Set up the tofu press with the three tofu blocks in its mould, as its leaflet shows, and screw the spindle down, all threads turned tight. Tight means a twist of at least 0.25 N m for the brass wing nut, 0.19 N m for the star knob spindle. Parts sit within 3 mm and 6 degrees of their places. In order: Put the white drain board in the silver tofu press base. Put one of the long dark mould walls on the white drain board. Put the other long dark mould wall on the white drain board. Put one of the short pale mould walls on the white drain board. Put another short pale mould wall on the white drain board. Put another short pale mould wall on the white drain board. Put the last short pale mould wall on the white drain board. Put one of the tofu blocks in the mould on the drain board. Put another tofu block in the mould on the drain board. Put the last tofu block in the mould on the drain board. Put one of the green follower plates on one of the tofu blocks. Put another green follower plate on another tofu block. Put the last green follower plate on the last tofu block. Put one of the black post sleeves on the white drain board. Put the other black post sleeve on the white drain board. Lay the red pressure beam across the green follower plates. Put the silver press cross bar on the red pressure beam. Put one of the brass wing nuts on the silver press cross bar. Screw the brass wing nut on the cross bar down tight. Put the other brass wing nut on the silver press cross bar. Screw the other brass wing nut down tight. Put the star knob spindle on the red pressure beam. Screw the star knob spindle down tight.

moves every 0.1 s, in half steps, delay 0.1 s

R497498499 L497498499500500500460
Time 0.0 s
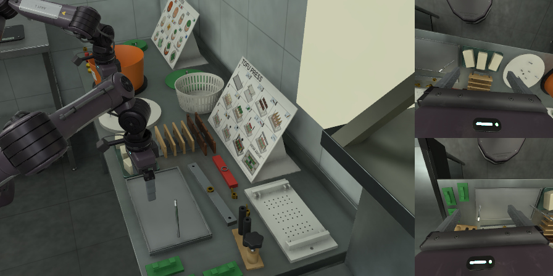C536 R453696473500600500457500590110e420612407 L415686573500600500457500590110e340606584

L511502494501500497460
L531506486502500495460
L555512475503500494500
L578518464506500490460
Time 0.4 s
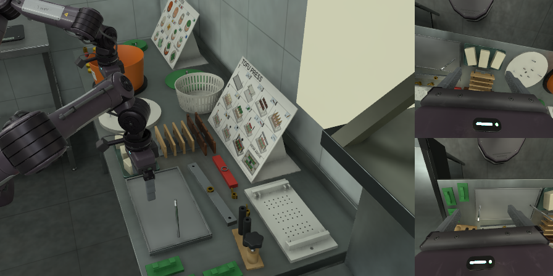C536 R453696473500600500457500590110e420612407 L422687570503600501457500590087e346607582

L593522458507500487460
L597520456504500486462e576514456
L597520456504500486500e576526456
L595522457506500485500e577538458
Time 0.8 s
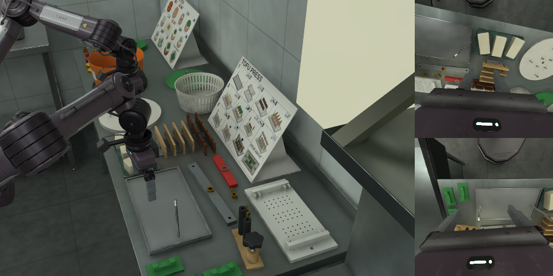C536 R454696473500600500457500590110e420612407 L444692560512599506457500590035e362611573

L588534461507500487500e574544460
L581546465505502488500e570554465
L571564471505502488500e563564470
L560578476504500491500e557574476
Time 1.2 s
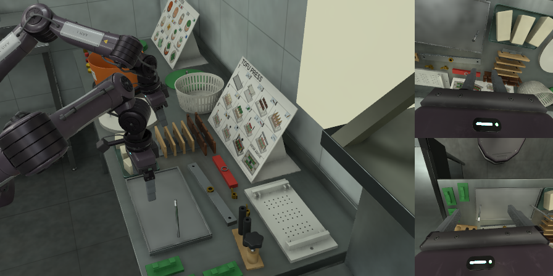C536 R453696473500600500457500590110e420612406 L462703552520598509458500591035e376622565

L552586479504500491500e553576476
L550588480504500491500e547580472
L543578483502500492500
L534562486502500495500e529564470
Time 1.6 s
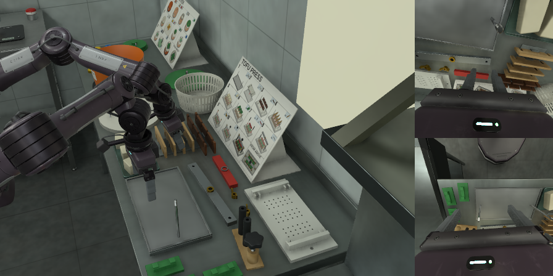C536 R454696473500600500457500590110e420612406 L474722547525596512458500591035e386638560

L519536492e518546479
L504514498501500497500
hold
hold
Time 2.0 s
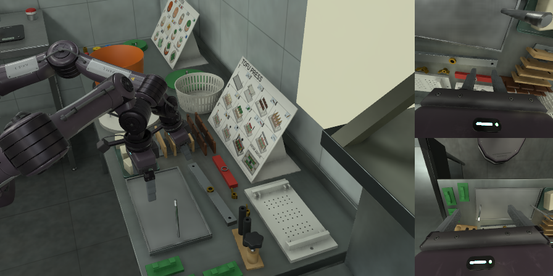C536 R453696473500600500457500590110e420612406 L477727546526596512458500591035e388643558

hold
hold
hold
L494498501
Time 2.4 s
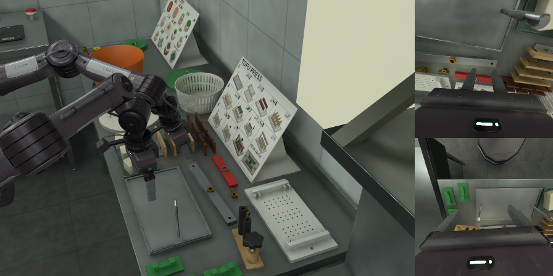C536 R453696473500600500457500590110e420612406 L477727546527596512458500591035e388643558

hold
L495496503
hold
hold
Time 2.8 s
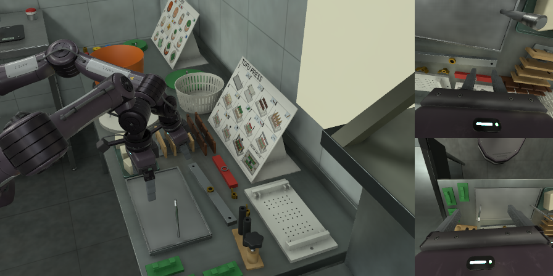C536 R453696473500600500457500590110e420612406 L477726546527596512458500591035e388643558

hold
R499498498
R502496495502502499500
R506492490502506499500
R511488483502510499500
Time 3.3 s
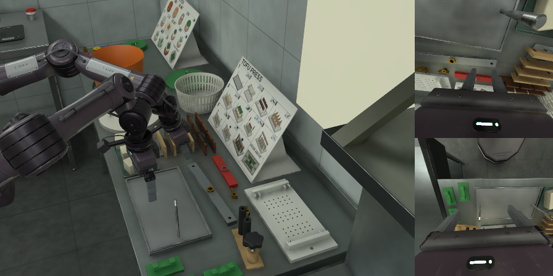C536 R455695471500600501459499591110e420612405 L477726546527596512458500591035e388643558

R515484478504512498500e489496488
R517482473505514497500e485496481
R520480466505516497500e485498476
R522478461507520496500e483500473
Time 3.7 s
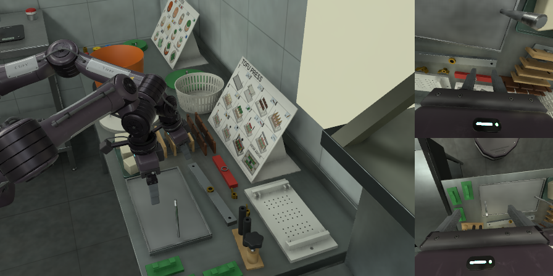C536 R459692465502600504469496595110e416612400 L477726546527596512458500591035e388643558

R524476455510522497500e480504468
R523476451511522499500e478506464
R524476448512524501500e475508463
R521478446513526500500e475514461
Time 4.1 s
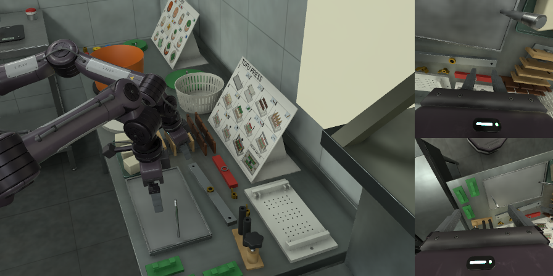C536 R465687454504599513486488598110e410613390 L477726546527596512458500591035e388643558

R520482444516526500500e474520457
R517484443519528501500e474524457
R513488445520528503500e474528457
R510494447522526506500e477536458
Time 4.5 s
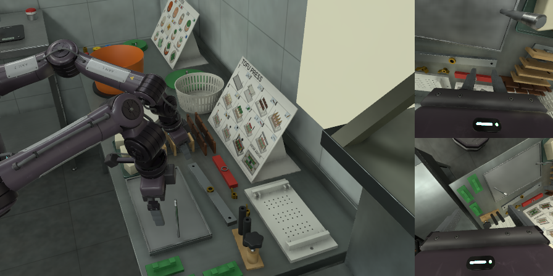C536 R470683442507596526507474596110e403620379 L477726546527596512458500591035e388643558

R506500453524524507500e478542460
R506508460526522506500e482548462
R504512470527522508500e486552466
R501518481529520512500e494558472
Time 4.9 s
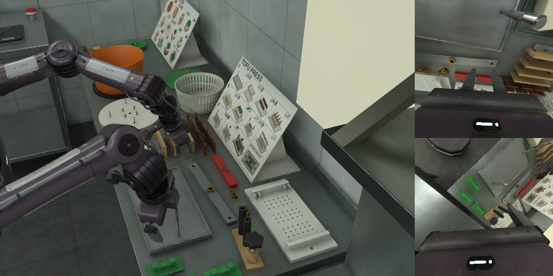C536 R472685432507590544526456586110e398631370 L477726546527596512458500591035e388643558

R499522494530516513500e499560478
R498524505530510513500e505562484
R497526520530508513500
R496528534529504516500e520568496
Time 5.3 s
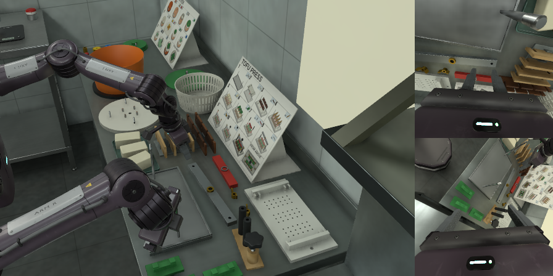C536 R473691433503577563539441570110e398646365 L477727546527596512458500591035e388643558

R494526549528500514500e528564505
R492524561526496515500
R490516574524492514500e544564522
R488514582521490514500e548558529
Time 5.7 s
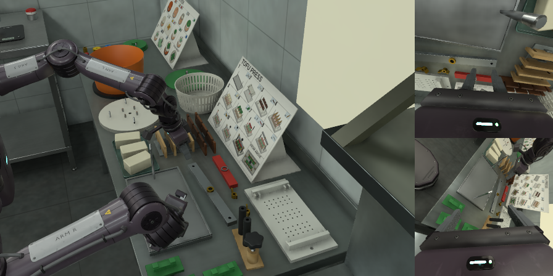C536 R472696446493563578545432559110e405659368 L477726546527596512458500591035e388643558

R486502592520486512500e552548538
R482500596516482512500e560538547
R482494596511480508500e561526553
R482494596506480503500e563514557
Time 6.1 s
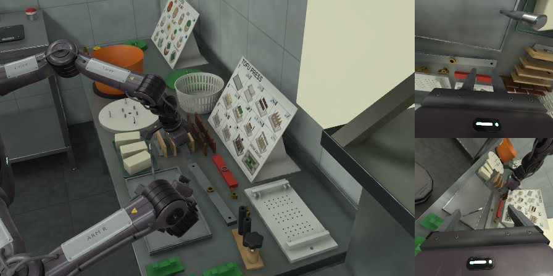C536 R470697467477551583543429556110e417667377 L477727546527596512458500591035e388643558

R483498594502480499500e555500559
R484502588497480495500e557490563
R488510582492480489500e554482566
R494518574487478480500e550470571
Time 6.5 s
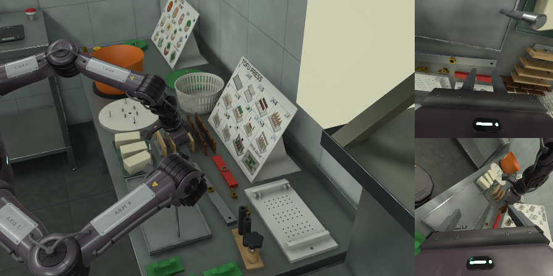C536 R467698487466554577531429564110e428665389 L477727546527596512458500591035e388643558

R502524563484480475500e546464568
R510528552479482470500e537462569
R519528540477482467500e532452567
R526522527476482465500e524448562
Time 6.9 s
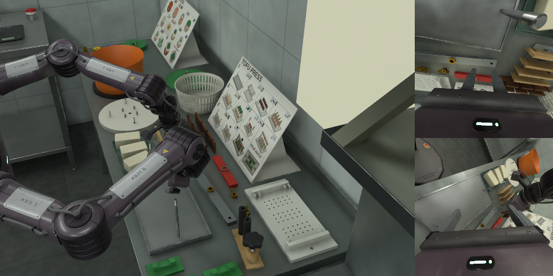C536 R470704499469572562505436577110e436656404 L477727546527596512458500591035e388643558

R534516516475484463500e517448561
R538512507475486463500e511450553
R544504501475486463500e505448552
R547496495475488463500e502450549
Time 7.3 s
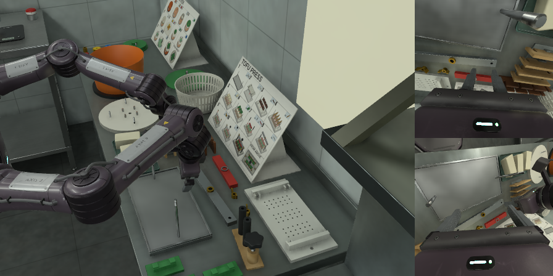C536 R480707501485588544480454586110e439644415 L477727546527596512458500591035e388643558

R547486490476490465500e498450547
R547482486478492469500e495456541
R546476484479492470500e493462538
R543472483480494472500e492464536
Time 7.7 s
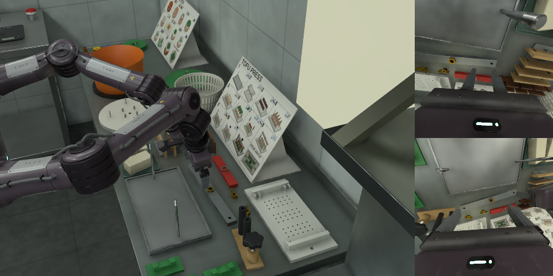C536 R491703498505596528464476590110e437634422 L477727546527596512458500591035e388643558

R539470483482494476500e490466533
R534470484486496478500e491470530
R530472484488498482500
R522476486490498485500
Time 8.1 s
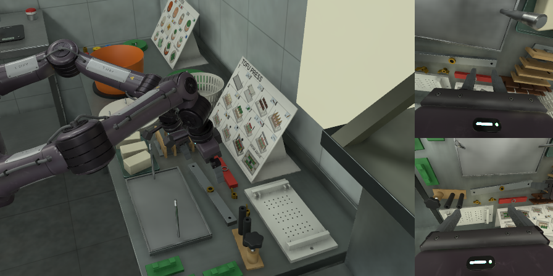C536 R500697494520596517459493591110e435627426 L477727546527596512458500591035e388643558

R515480490492498489500
R509486495493498492500
R504492498
R499496498499500498500
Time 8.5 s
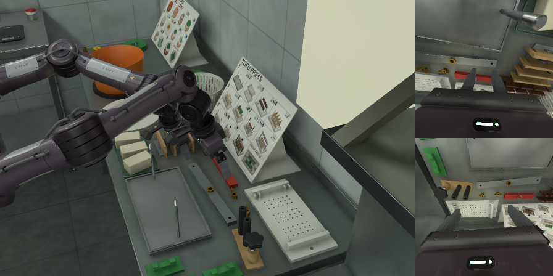C536 R503694492526596513457500590110e434625428 L477726546527596512458500591035e388643558

hold
hold
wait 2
R494498501
R492498502
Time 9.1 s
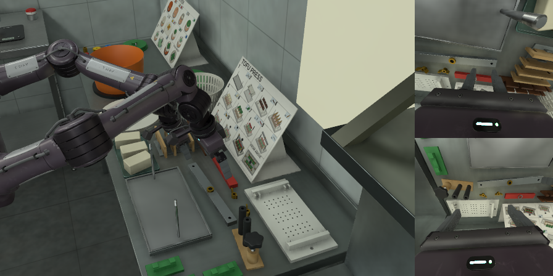C536 R503694492526596513457500590110e434625428 L477726546527596512458500591035e388643558

R492496502
hold
hold
hold
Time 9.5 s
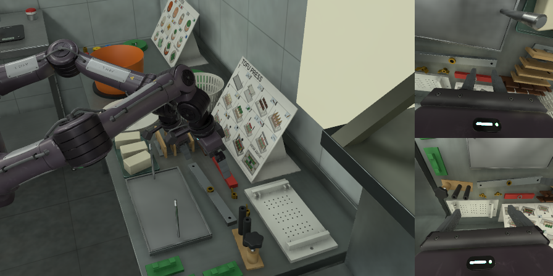C536 R502694492526596513457500590110e434625427 L477726546527596512458500591035e388643558

B502499500
B507495498
B515489496
B523483495
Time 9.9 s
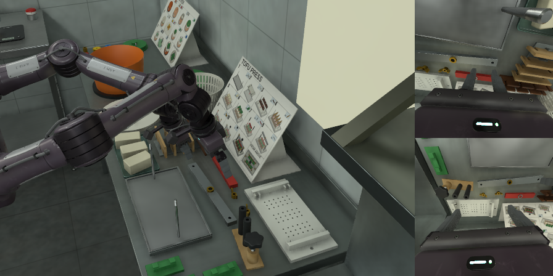C536 R505693491527596512458500591110e438625426 L480726545527596512458500591035e393643557

B529479493
B534475492
B538472491
R495496498 B540470490
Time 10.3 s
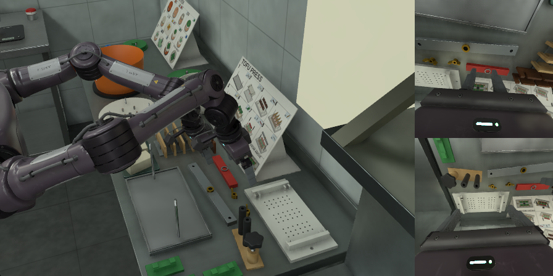C536 R525694483527596512460500592110e455625420 L501727538527596512460500592035e412643552

B540470490
B540471490
B538472491
B534475492
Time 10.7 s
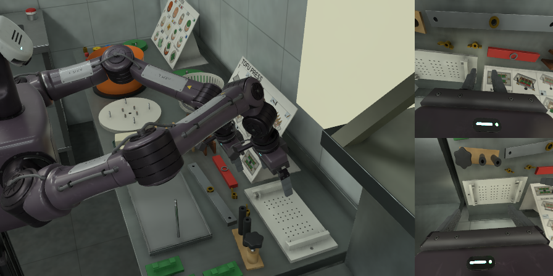C536 R547694472527596511463500593110e474625412 L524727527527596511463500593035e436643545

B530478493
B524483494
B517488496
B509494498
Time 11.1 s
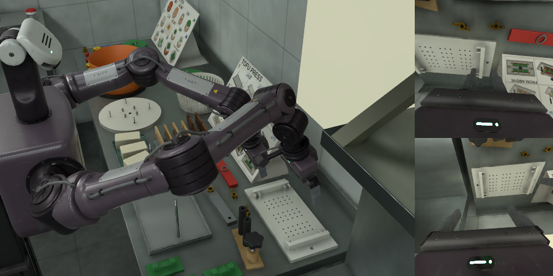C536 R560694466527596511465500594110e486625406 L539727521527596510465500594035e451642541

hold
hold
hold
hold
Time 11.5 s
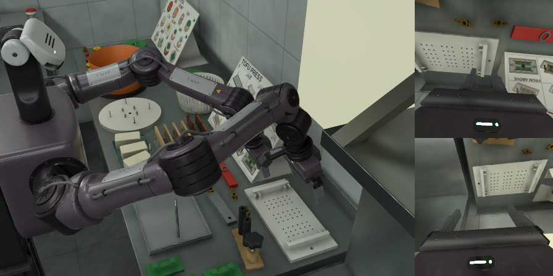C536 R560693466527596510465500594110e487625406 L539726522528596510465500594035e451642541

hold
hold
hold
hold
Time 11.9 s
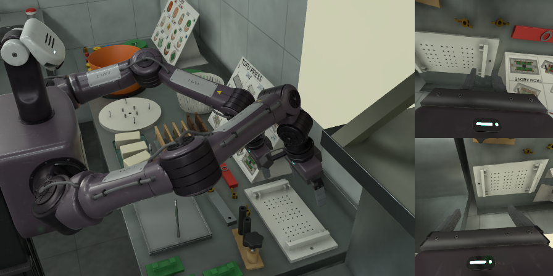C536 R561694466527596510465500594110e487625406 L540727521527596510465500594035e452643540

hold
hold
R497522499500500500460 L496538500
R497546499500500500460 L494572501
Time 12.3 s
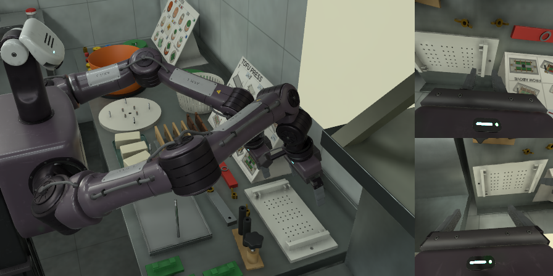C536 R560696466527596510465500594110e488626406 L539729521528596510465500594035e452645540

R498568501500500500460 L496554502
R496582502 L496514502
R494590501
R494592501499500498460e515542506
